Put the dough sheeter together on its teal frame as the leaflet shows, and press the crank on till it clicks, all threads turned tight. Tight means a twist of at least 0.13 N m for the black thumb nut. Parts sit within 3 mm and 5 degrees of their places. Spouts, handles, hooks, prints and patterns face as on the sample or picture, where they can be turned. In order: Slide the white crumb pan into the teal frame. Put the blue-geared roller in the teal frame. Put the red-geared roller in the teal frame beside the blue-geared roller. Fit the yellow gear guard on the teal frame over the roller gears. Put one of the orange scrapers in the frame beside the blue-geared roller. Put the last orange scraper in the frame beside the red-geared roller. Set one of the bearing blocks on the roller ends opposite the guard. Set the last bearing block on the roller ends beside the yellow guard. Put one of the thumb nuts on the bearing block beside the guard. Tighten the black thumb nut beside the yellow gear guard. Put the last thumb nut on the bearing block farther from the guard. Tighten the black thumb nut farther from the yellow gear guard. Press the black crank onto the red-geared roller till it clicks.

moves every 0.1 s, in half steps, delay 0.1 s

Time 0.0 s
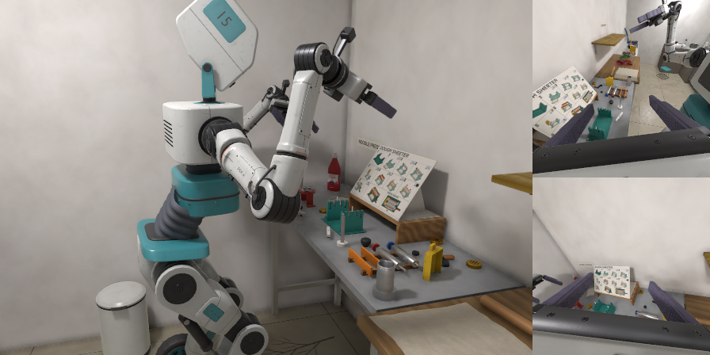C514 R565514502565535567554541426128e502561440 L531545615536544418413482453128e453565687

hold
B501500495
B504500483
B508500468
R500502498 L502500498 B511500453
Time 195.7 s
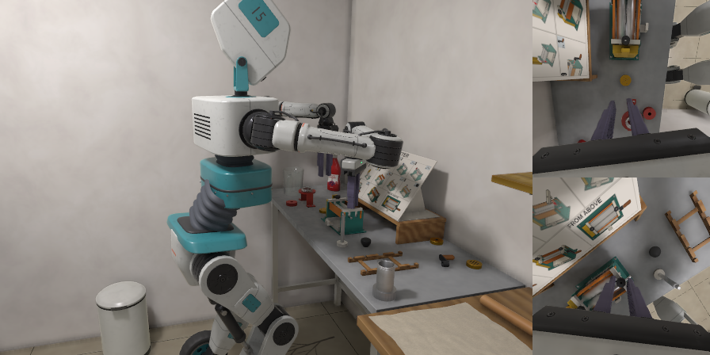C514 R573610577500600500459500409026e575546502 L558598644500600500409500459026e494531685

R500498500500388500500
R498500498498388500500
R500500500498388500500
R500500502500388500500
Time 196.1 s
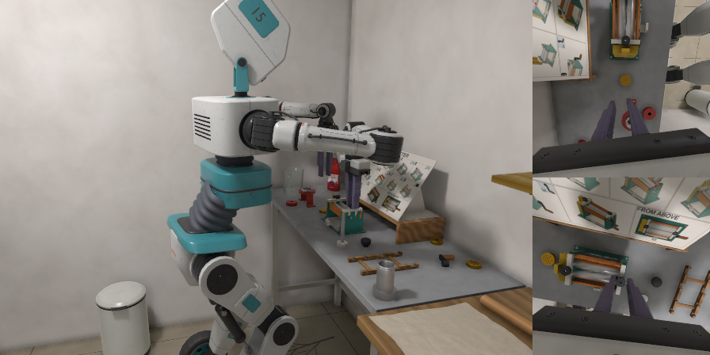C514 R573610577501600499550499414026e575543502 L558598644500600500409500459026e494531685

R500500500500390500500
R500500498500390500500
R500500500500388500500e500492498
R500500500500388500500
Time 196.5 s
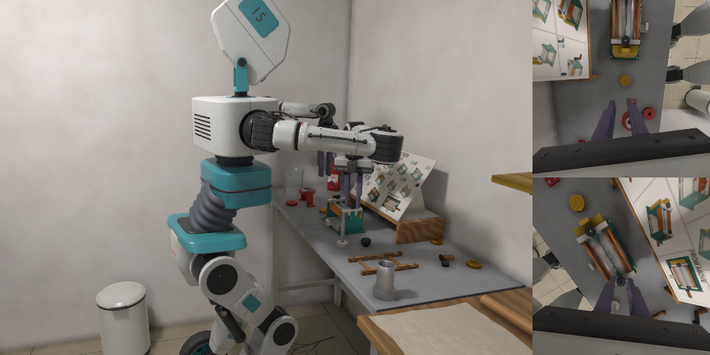C514 R573610577501600500595499470026e575543502 L558598644500600500409500459026e494531685

R500500500500388500500
R500500500498388502500
R500500500498390500500
R500500500500390500500
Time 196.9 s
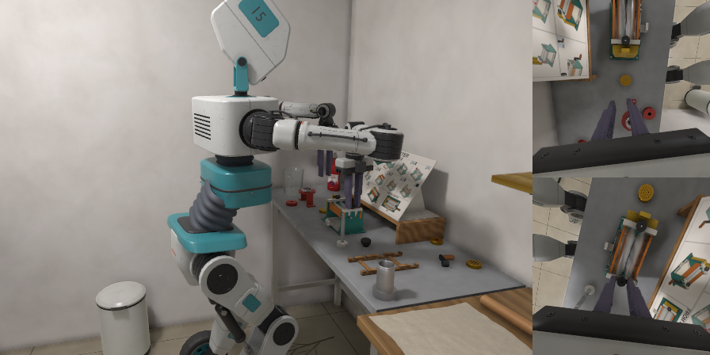C514 R573610577500600500586500551026e575542502 L558598644500600500409500459026e494531685

R500500500500388500500e500492498
R500500500498388500500
R500500502498388500500
R500500500500388502500
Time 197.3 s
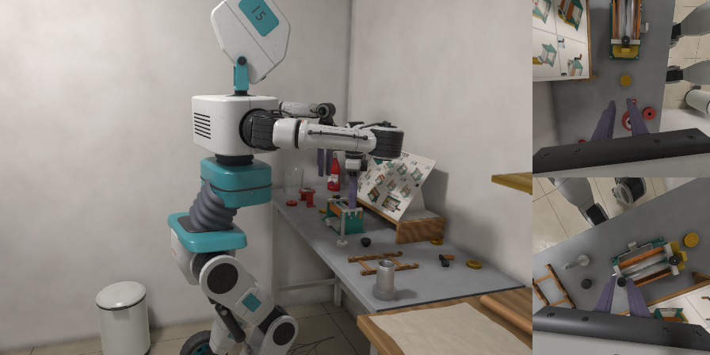C514 R573610577501600500509500600026e575540502 L558598644500600500409500459026e494531685

R500500500500388502500
R500500500500390500500
R500500500500390500500e500490500
R500500500500388500474
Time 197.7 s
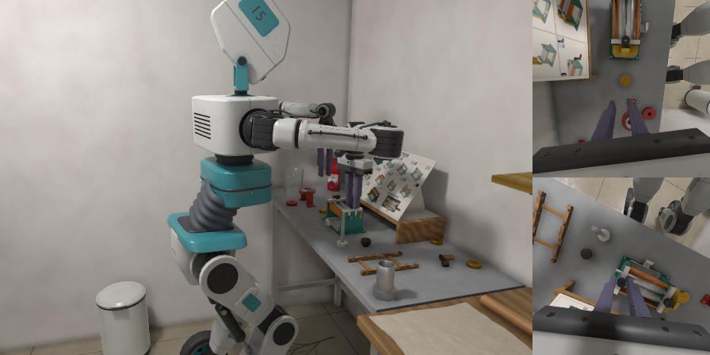C514 R573610577500600500440500580026e575540502 L558598644500600500409500459026e494531685

R500500500500388498500
R500502500498396500500
R500500500498436500500
R500500500500476500500
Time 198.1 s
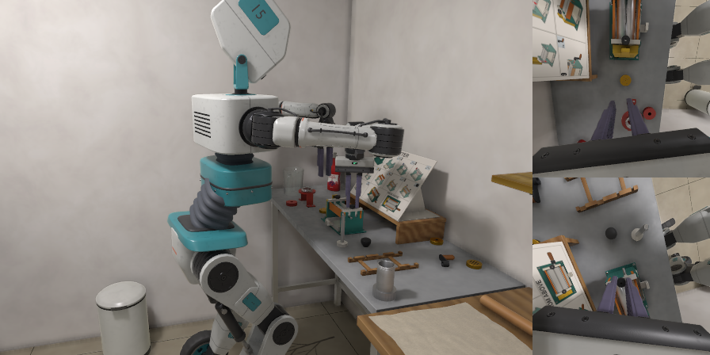C514 R573610577500600500401500515019e575539502 L558598644500600500409500459026e494530685

hold
hold
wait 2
R500500500500544498500
R500500500500588498500
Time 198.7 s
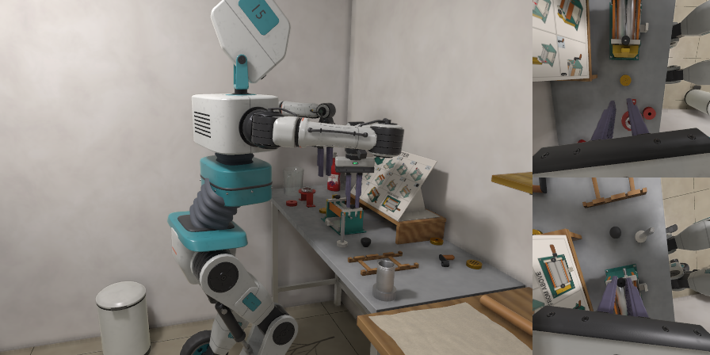C514 R573610577500600500400500510019e575539502 L558598644500600500409500459026e494530685

R500500500500604498500
R500500500500604498500
R500500500500604498500
R500500500500604498500
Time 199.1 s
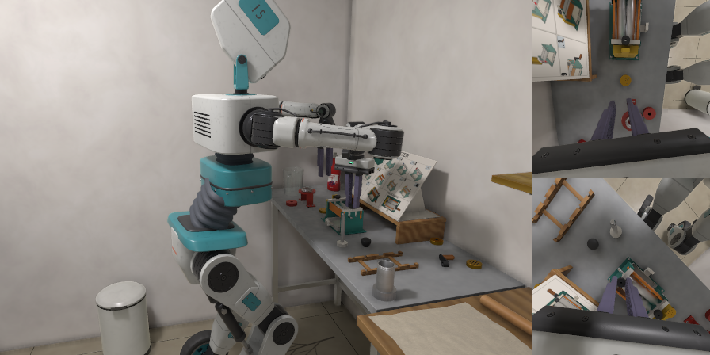C514 R573610577500600500432500573019e575540502 L558598644500600500409500459026e494530685

R502500500500604498500
R502500498500604500500e500498500
R502500498500604500500
R502500498500600500500
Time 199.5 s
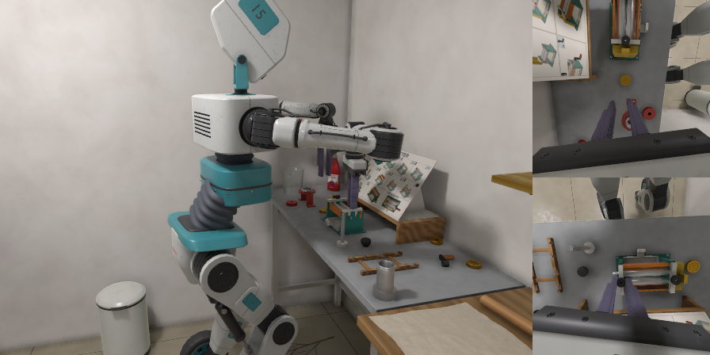C514 R573610577500600500503500600019e575541502 L558598644500600500409500459026e494530685

R502500498500576500500
R502500498500550500500
R502500498500536500500
R502500498500534498500
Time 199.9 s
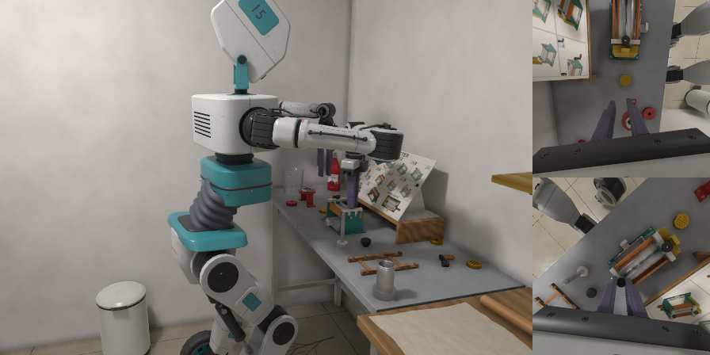C514 R573610577500600500558500582019e575542502 L558598644500600500409500459026e494530685

R500500498500534498500
R500500498500540500500
R500500498500564500500
R500500498500588500500
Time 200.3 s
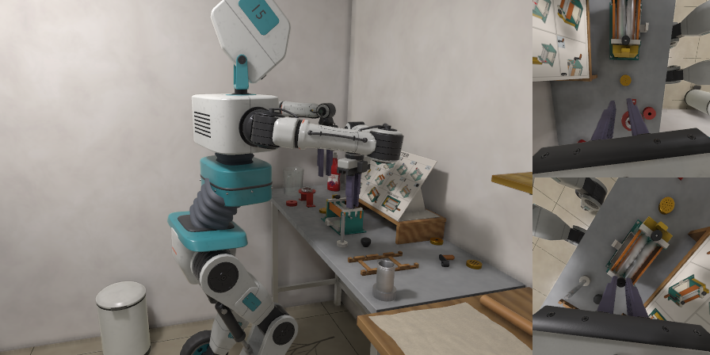C514 R573610577500600500578500563019e575542502 L558598644500600500409500459026e494530685

R500500498500600500500
R500500498500604498500e500500496
R500498498500604498500
R500498498500600498500
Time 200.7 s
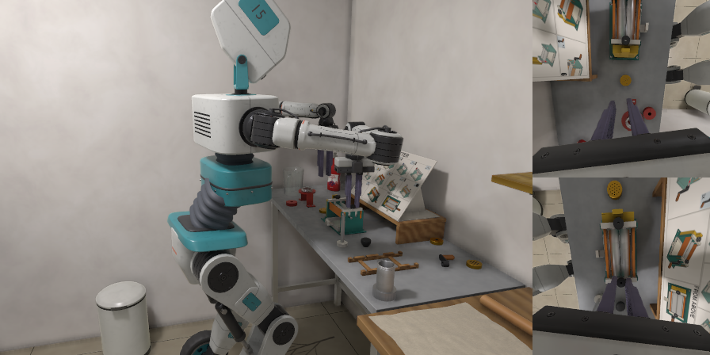C514 R573610577500600500599500486019e575544502 L558598644500600500409500459026e494530685

R500498498500576498500
R500498498500550498500
R500498498500536498500
R500498498500534500500
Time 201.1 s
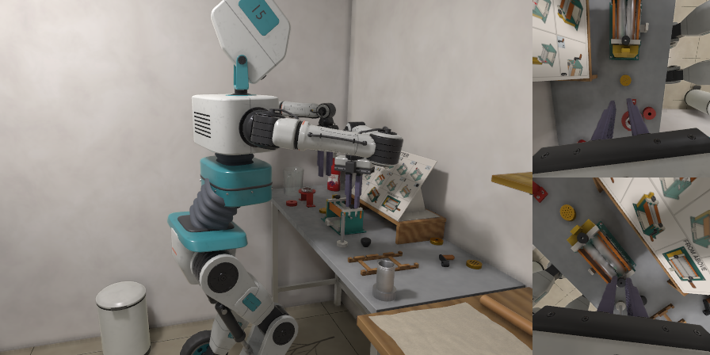C514 R573610577500600500582500442019e575544502 L558598644500600500409500459026e494530685

R500498498500534500500
R500498498500538500500
R500498498500564500500
R498498498500590500500
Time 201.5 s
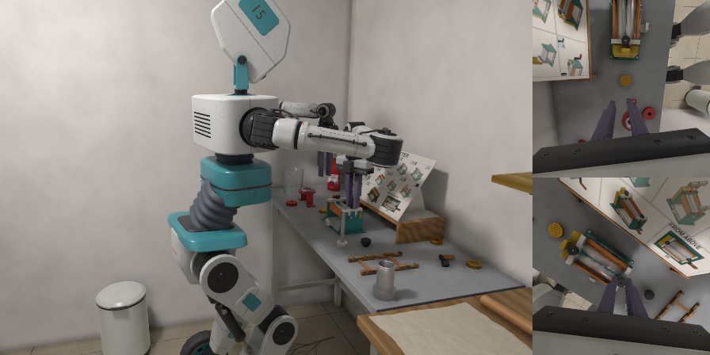C514 R573610577500600500558500418019e574546502 L558598644500600500409500459026e494530685

R498498498500600500500
R498498498500604500500e500500500
R498498498500604500500
R498498498500604500500
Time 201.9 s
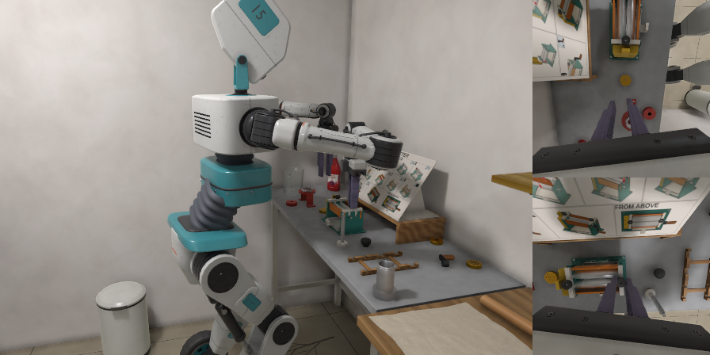C514 R573610577500600500495500400019e574546502 L558598644500600500409500459026e494530685

R498498498500604500500
R498498498500604500510
R500498500500604500507
R500498500500596500500
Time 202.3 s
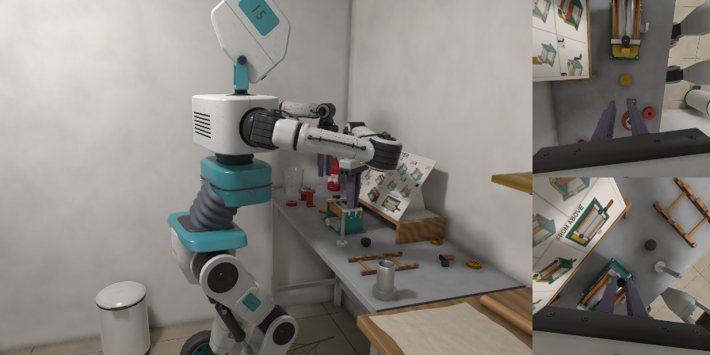C514 R573610577500600500426500433019e574548502 L558598644500600500409500459026e494530685

R500498500500560500500
R500498500500522500500
hold
hold
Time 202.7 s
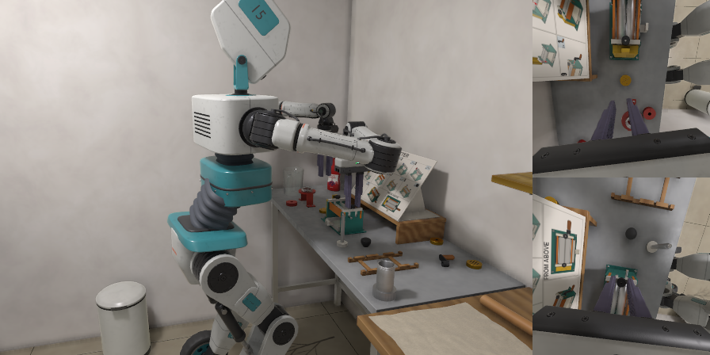C514 R573610577500600500404500474026e574549503 L558598644500600500409500459026e494530685

hold
hold
R500500500500452500500
R500500500500406500500
R500500500500390500500e502486496
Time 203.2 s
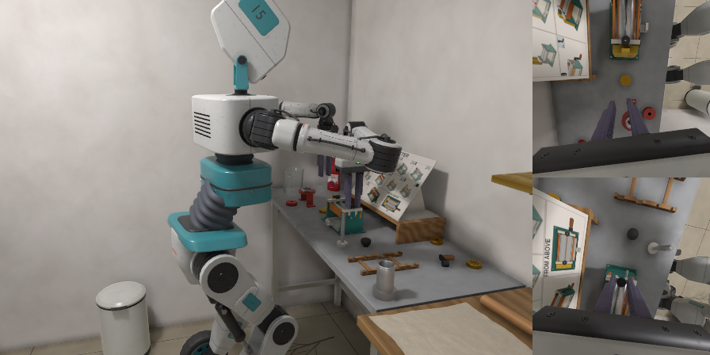C514 R573610577500600500408500460026e574549503 L558598644500600500409500459026e494530685

R500500500500390500500
R500500500500388500500
R500500500500388500500
R500500500500388500500
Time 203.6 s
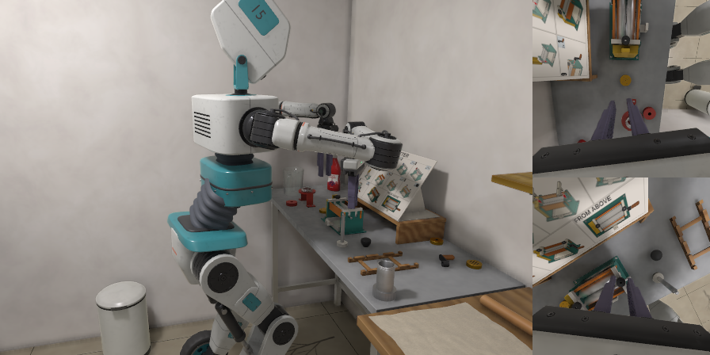C514 R573610577500600500468500405026e574547502 L558598644500600500409500459026e494530685

R500500500500390500500
R500500500500390500500
R500500500500388500500e502488500
R500500500498388500500
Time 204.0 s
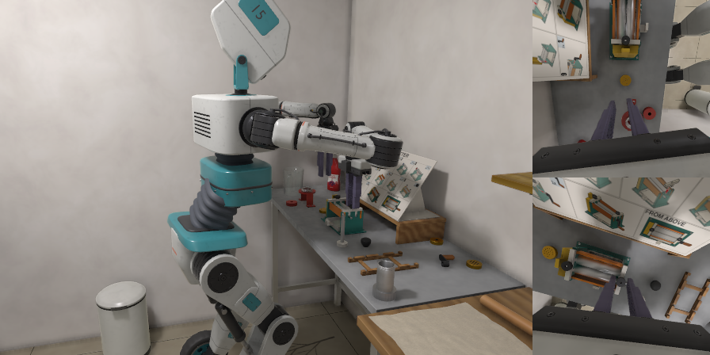C514 R573610577501600500549500413026e574546502 L558598644500600500409500459026e494530685

R500500500498388500500
R500500500500388500500
R500500500500388502500
R500500500500390500500
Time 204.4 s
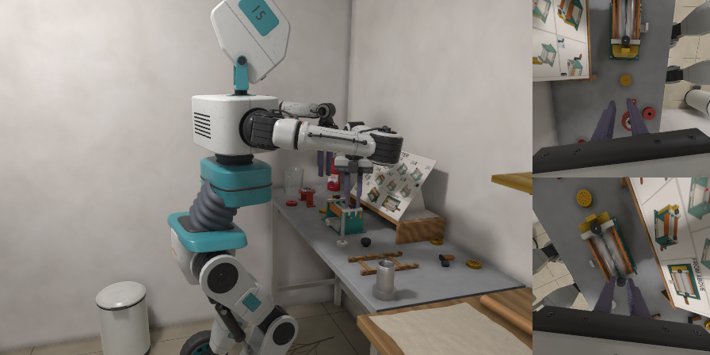C514 R573610577501600500598499479026e575544502 L558598644500600500409500459026e494530685

R500500500500390500500
R500500498500388500500e500488500
R500500500498388500500
R500500500498388500500
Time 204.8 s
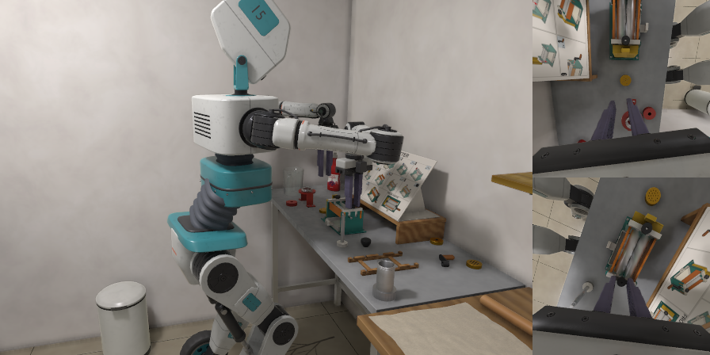C514 R573610577501600500574499567026e575542502 L558598644500600500409500459026e494530685

R500500500500388502500
R500500500500390502500
R500500500500390500500
R500500502500388500500
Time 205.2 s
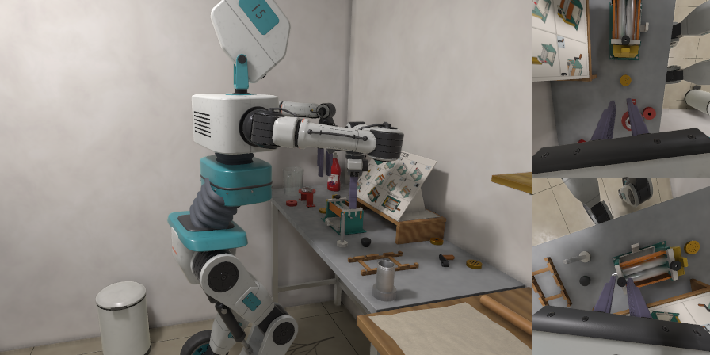C514 R573610577500600500499500600026e575541502 L558598644500600500409500459026e494530685

R500500500500388500500
R500500500500388500500
R500500500500388500474e502486502
R500500500498388498500
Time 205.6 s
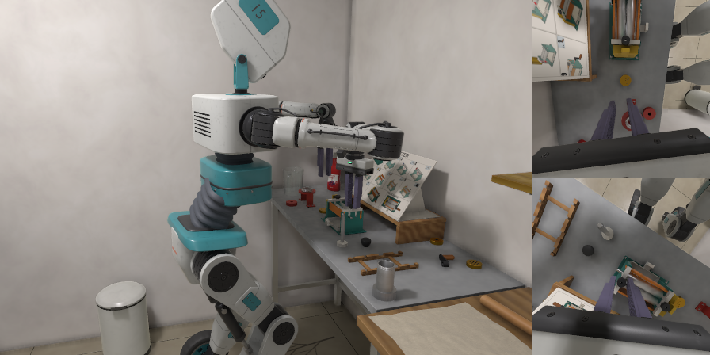C514 R573610577500600500432500573026e575541502 L558598644500600500409500459026e494530685

R500498500498396498500
R500498500500436500500
R500498500500478500500
hold
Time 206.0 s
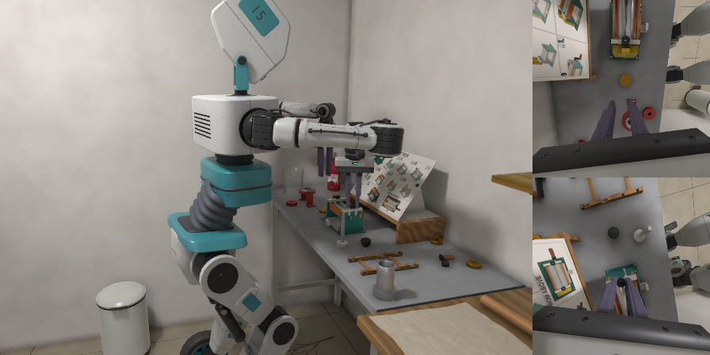C514 R573610577501600500401501513020e575539502 L558598644500600500409500459026e494530685

hold
hold
hold
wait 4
R500496498500544500500
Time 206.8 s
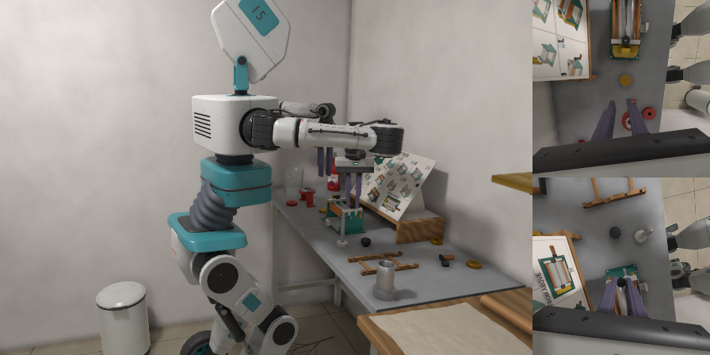C514 R573610577501600500401501511020e575539502 L558598644500600500409500459026e494530685

R500496498500586500500
R500496500500602500500
R500496500502604500500
R500496498502604500500
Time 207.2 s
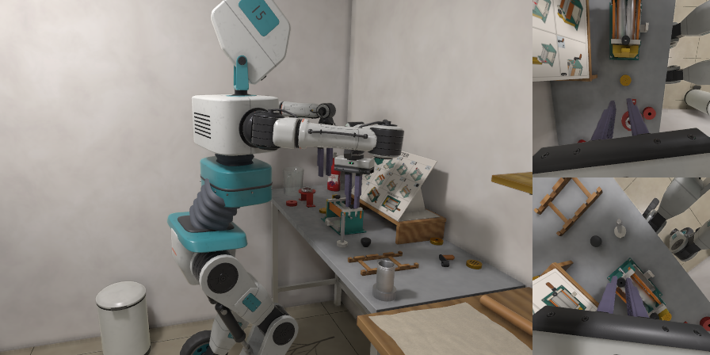C514 R573610577501600499425501566020e575540502 L558598644500600500409500459026e494530685

R500496498502604500500
R500496498502604500500
R500496498502604500500e500498498
R500496498500604500500
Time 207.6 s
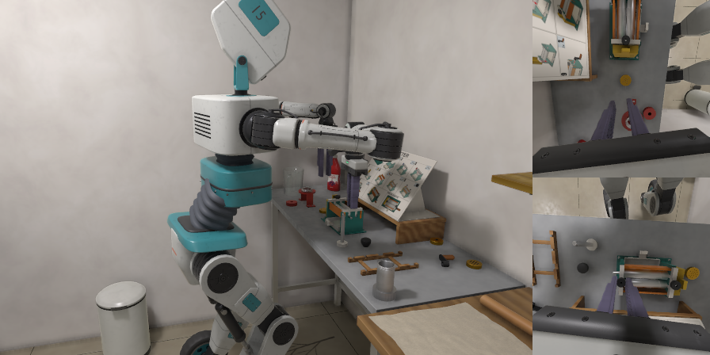C514 R573610577500600500504500600020e575541502 L558598644500600500409500459026e494531685

R502496498500604500500
R500496498502604500500
R500496498502604500500
R500496498500604498500
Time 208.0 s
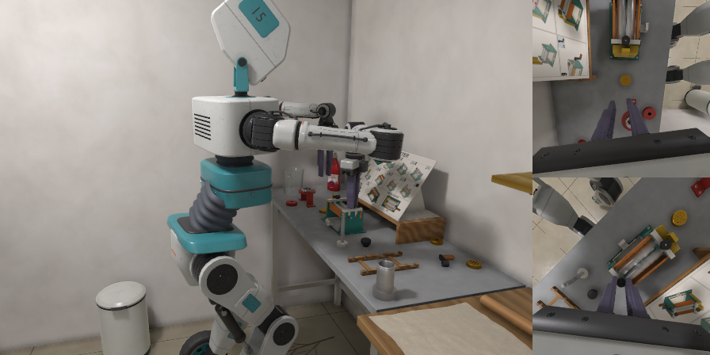C514 R573610577500600500566500575020e575542502 L558598644500600500409500459026e494531685

R500496496500604498500
R500496496500604498500
R500496496500604498500
R500496496500604498500
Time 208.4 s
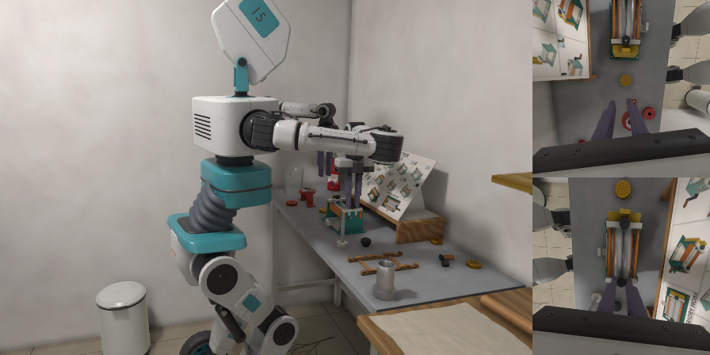C514 R573610577500600500600500506020e575543502 L558598644500600500409500459026e494531685

R500496496500604498500
R500496496500604500500
R500496496500604500500e498498500
R500496496500604500500
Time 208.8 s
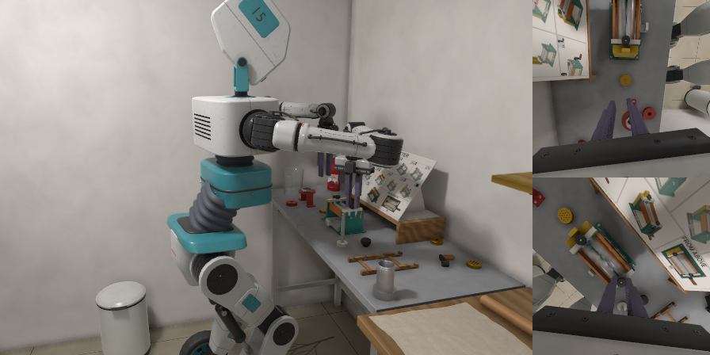C514 R573610577500600500575500434020e575545502 L558598644500600500409500459026e494531685

R498496498500604500500
R498496498500604500500
R498496498500602500500
R498496498500602500500
